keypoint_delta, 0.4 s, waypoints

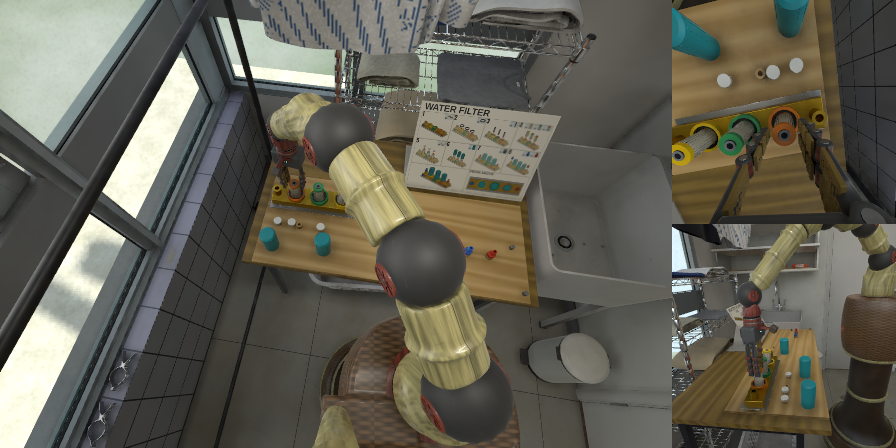R -143 940 621, 0 100 0, -95 0 31, 46. Base. Camera 1069, 0 90 44, 100 0 0

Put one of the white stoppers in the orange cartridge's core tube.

R487469479492500495505500502 B500500500
